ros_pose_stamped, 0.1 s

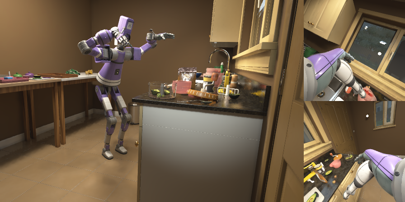R 548 -236 1229, 62 40 -67, 60 -79 8, 96, tips 15 -12 123, 21 106 124, 4 106 125, -13 107 122. L 490 310 1351, 94 -11 -31, -23 -90 -37, 96, tips 15 12 123, 21 -106 124, 4 -106 125, -13 -107 122. Base. Camera 1863 -1261 1099, -70 69 -19, 70 71 4
right_pose: {position: {x: 0.5479, y: -0.2363, z: 1.2286}, orientation: {x: -0.861, y: -0.309, z: -0.394, w: 0.093}}
right_gripper: {position: 0.0960}
right_thumb: {thumb_x: 0.0150, thumb_y: -0.0121, thumb_z: 0.1230}
right_index: {index_x: 0.0211, index_y: 0.1057, index_z: 0.1242}
right_middle: {middle_x: 0.0040, middle_y: 0.1064, middle_z: 0.1253}
right_ring: {ring_x: -0.0125, ring_y: 0.1068, ring_z: 0.1216}
left_pose: {position: {x: 0.4902, y: 0.3101, z: 1.3513}, orientation: {x: -0.783, y: 0.208, z: -0.581, w: 0.082}}
left_gripper: {position: 0.0960}
left_thumb: {thumb_x: 0.0150, thumb_y: 0.0120, thumb_z: 0.1231}
left_index: {index_x: 0.0211, index_y: -0.1056, index_z: 0.1242}
left_middle: {middle_x: 0.0040, middle_y: -0.1062, middle_z: 0.1253}
left_ring: {ring_x: -0.0126, ring_y: -0.1069, ring_z: 0.1215}
base: {forward: 0.0000, left: 0.0000, turn_left: 0.000}

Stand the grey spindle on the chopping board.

right_pose: {position: {x: 0.5393, y: -0.2394, z: 1.2141}, orientation: {x: -0.878, y: -0.283, z: -0.370, w: 0.113}}
right_thumb: {thumb_x: 0.0149, thumb_y: -0.0120, thumb_z: 0.1231}
right_index: {index_x: 0.0211, index_y: 0.1056, index_z: 0.1243}
right_middle: {middle_x: 0.0039, middle_y: 0.1063, middle_z: 0.1253}
right_ring: {ring_x: -0.0126, ring_y: 0.1067, ring_z: 0.1216}
left_pose: {position: {x: 0.4902, y: 0.3100, z: 1.3515}, orientation: {x: -0.783, y: 0.208, z: -0.581, w: 0.082}}
